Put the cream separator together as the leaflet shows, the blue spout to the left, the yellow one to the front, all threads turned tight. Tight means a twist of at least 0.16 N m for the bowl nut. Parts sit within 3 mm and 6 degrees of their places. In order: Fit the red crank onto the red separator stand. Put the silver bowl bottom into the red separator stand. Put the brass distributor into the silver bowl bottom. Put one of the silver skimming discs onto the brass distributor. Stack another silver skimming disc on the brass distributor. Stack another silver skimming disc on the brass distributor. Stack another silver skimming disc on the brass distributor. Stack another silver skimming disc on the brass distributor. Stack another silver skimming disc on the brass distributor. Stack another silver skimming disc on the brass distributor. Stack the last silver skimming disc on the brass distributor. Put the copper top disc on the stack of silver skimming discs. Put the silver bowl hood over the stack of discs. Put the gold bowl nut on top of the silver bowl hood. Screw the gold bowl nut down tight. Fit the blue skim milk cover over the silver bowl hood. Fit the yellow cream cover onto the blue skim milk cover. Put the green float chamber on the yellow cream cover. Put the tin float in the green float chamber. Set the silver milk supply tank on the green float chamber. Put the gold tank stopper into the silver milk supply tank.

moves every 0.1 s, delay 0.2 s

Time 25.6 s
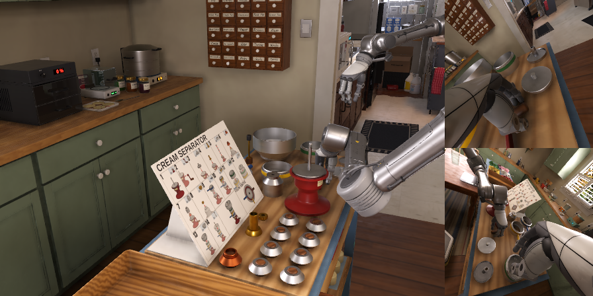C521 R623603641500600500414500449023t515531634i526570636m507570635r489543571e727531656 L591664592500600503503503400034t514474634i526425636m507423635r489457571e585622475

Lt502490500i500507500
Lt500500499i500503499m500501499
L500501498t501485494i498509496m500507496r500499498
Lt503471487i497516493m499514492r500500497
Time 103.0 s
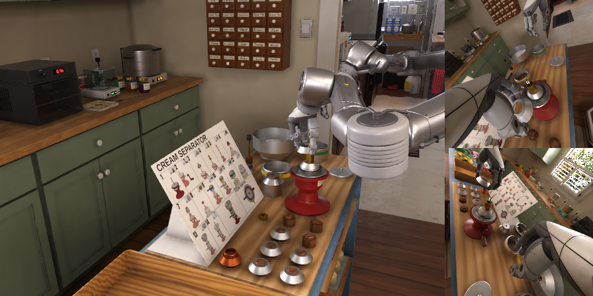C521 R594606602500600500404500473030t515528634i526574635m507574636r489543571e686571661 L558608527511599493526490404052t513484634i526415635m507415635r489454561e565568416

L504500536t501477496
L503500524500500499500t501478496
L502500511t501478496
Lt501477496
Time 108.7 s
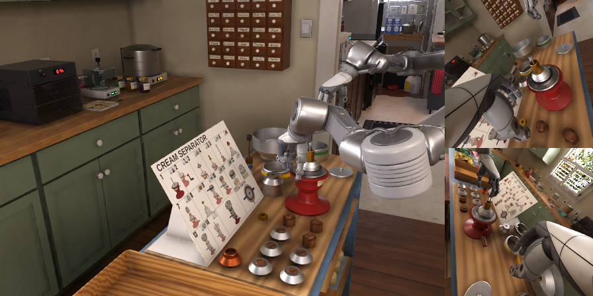C521 R594606602500600500404500473030t515528634i526574635m507574636r489543571e686571661 L546627518500600501526501404068t512491634i525407635m507407636r489457571e572573406

L481544468
L482541470
L485533476
L490524482
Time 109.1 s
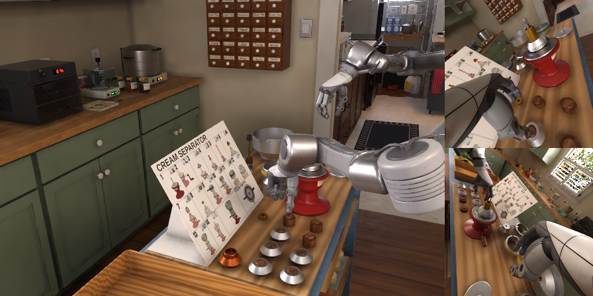C521 R594606602500600500404500473030t515528634i526574635m507574636r489543571e686571661 L538645504500600501526501404068t512491634i525407635m507407636r489457571e578577399

L495513490
L498505495
hold
hold
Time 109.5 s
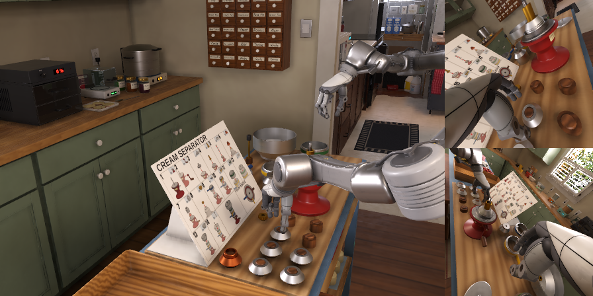C521 R594606602500600500404500473030t515528634i526574635m507574636r489543571e686571661 L535653498500600501527501404068t512491634i525407635m507407636r489457571e580578397

L504511500501500500500
L507520500
L505523500
L502519499
L501515499
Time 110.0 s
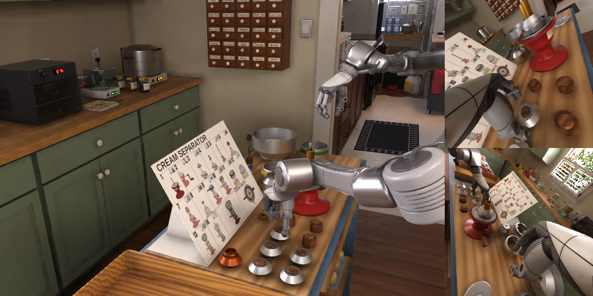C521 R594606602500600500404500473030t515528634i526574635m507574636r489543571e686571661 L536657499500600501527501404068t512491634i525407635m507407636r489457571e581581398

L500510499
L500506498
hold
L500501499
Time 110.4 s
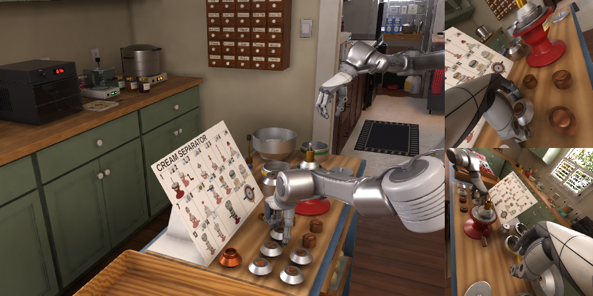C521 R594606602500600500404500473030t515528634i526574635m507574636r489543571e686571661 L537663499500600501527501404068t512491634i525407635m507407636r489457571e582585399

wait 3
Lt500497500i500503500m500504500
L501501498t501494500i500507500m500507500
Lt501491500i500505500m500505500
Lt501496500i500505500m500505500
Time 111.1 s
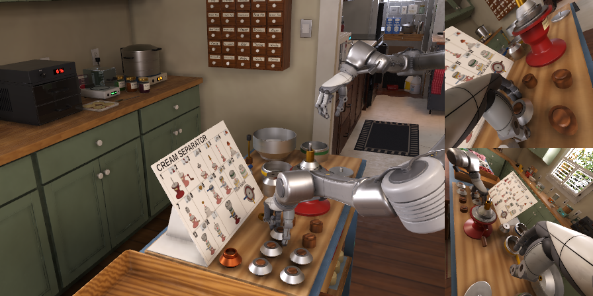C521 R594606602500600500404500473030t515528634i526574635m507574636r489543571e686571661 L536664499500600501527502404065t512490634i525409635m507409636r489457571e582585399

Lt501497500i500505500m500505500
Lt500497500i500503500m500503500
Lt501487498i500505499m499505498r500499498
Lt501478497i499508499m499508498r500500497
Lt501478496i499509499m499509498r500500497
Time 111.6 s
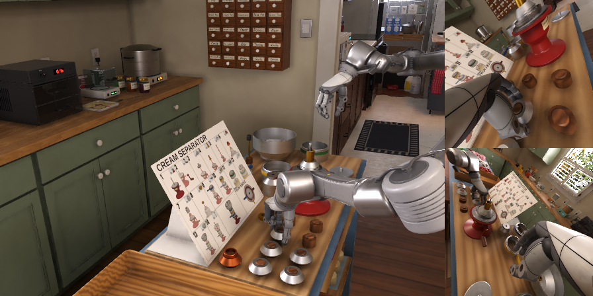C521 R594606602500600500404500473030t515528634i526574635m507574636r489543571e686571661 L537664499500600502527502404055t513486634i526415636m507415636r489457571e582585399

Lt501478496i499512499m500512498r500500497
Lt501478496i499513498r500500497
Lt501479496r500500497
L500499498t501478496r500499497
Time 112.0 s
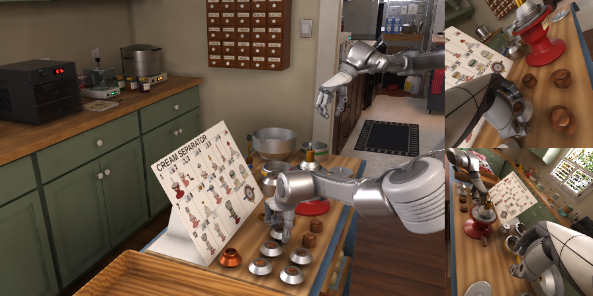C521 R594606602500600500404500473030t515528634i526574635m507574636r489543571e686571661 L537664499500600501527502404052t513483634i525414635m506415635r489456567e582585399

L500492498t501478496r500499497
L500483499t501477496r500499497
L501475502t501477496r500499497
L503469506t501477496
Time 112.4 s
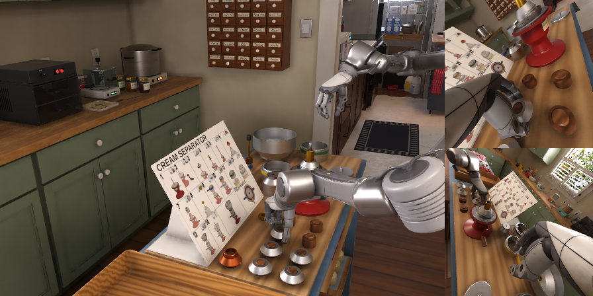C521 R594606602500600500404500473030t515528634i526574635m507574636r489543571e686571661 L537662499500600502527502404052t513484634i526415635m507415636r489455564e582585399

L507464515499500499500t501477496r500499499
L512461524498500497500t501477496r500499499
L515460530497501497500t501477496e478491524
L515460531497501497500t501477496
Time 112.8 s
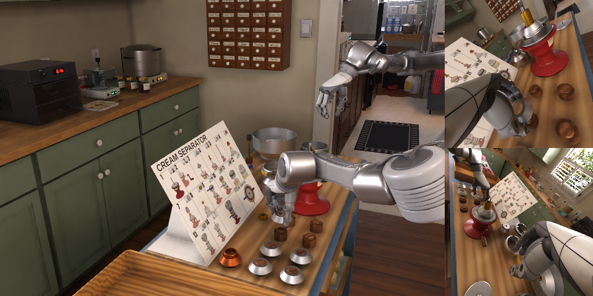C521 R594606602500600500404500473030t515528634i526574635m507574636r489543571e686571661 L539648504500600501527501404052t513484634i526415635m507416636r489454561e579578399

L515460531497500496500t501477496
L516460531498500496500t501477496
L516460531498500497500t501477496
L515460531498500497500t501477496
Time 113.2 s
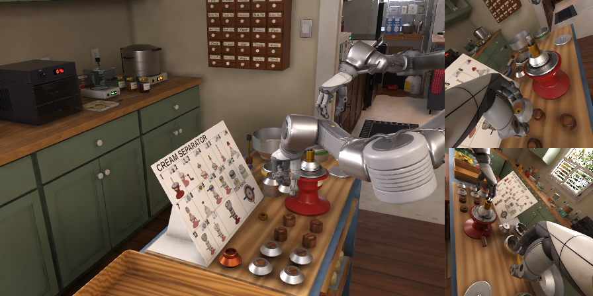C521 R594606602500600500404500473030t515528634i526574635m507574636r489543571e686571661 L544633515505600497526496404052t513484634i526415635m507416636r489454560e572575406

L517462533498500497500t501477496
L518466536498500497500t501477496
L519473539497500497500t501477496
L520480540497500496500t501477496
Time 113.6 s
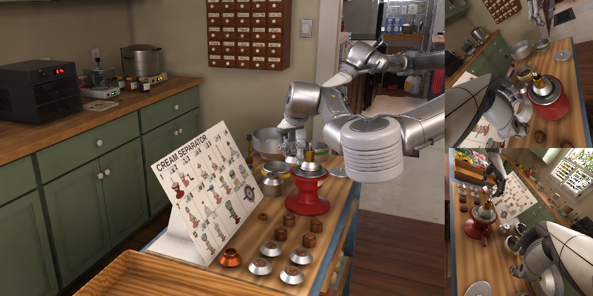C521 R594606602500600500404500473030t515528634i526574635m507574636r489543571e686571661 L551616529509599494526492404052t513484634i526415635m507416636r489454560e564570418

L518488535t501477496
L514495526499501498500t500477496
L508499513t500477496
L503500503t500477496
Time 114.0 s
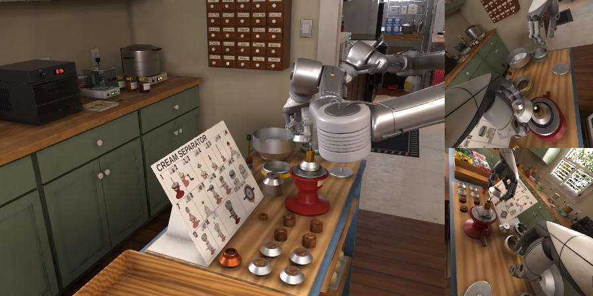C521 R594606602500600500404500473030t515528634i526574635m507574636r489543571e685571661 L558607546513599490526486404052t513484634i526415635m507416636r489454560e557568436

Lt500477496
Lt500477496
L501502497t500477496
L507508492499500499500t500477496
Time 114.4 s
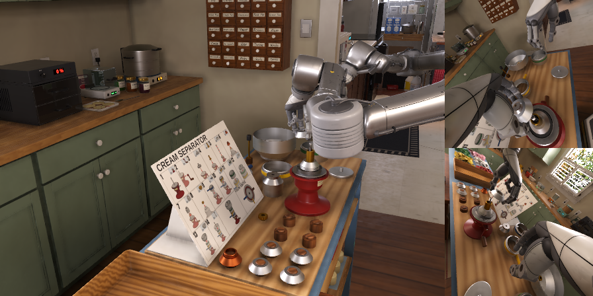C521 R594605602500600500404500473030t515528634i526574635m507574636r489543571e685571661 L560606550514598489525486404052t513484634i526415635m507416636r489454560e556568440

L513516487497500498500t500477496
L512525488497500498500t500477496
L506529493498500498500t500477496
L502525497t500477496
